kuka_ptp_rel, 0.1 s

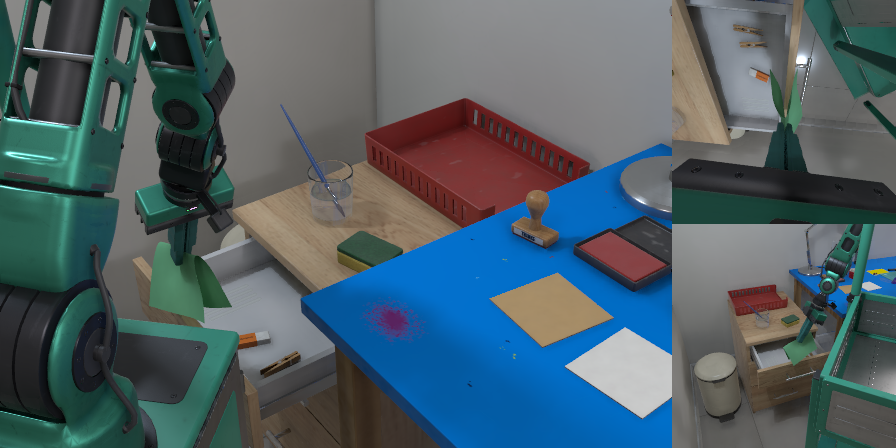R joints -84 33 3 133 -15 -4 -44, 180 445 210, -28 32 -90, -75 -67 0, 2. Camera 680 -633 1013, -19 81 -55, 98 20 -4

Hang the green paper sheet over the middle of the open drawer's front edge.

PTP_REL {A1 -0.25, A2 1.00, A3 0.03, A4 0.07, A5 0.71, A6 -1.66, A7 1.86}
GRIP(5.2)
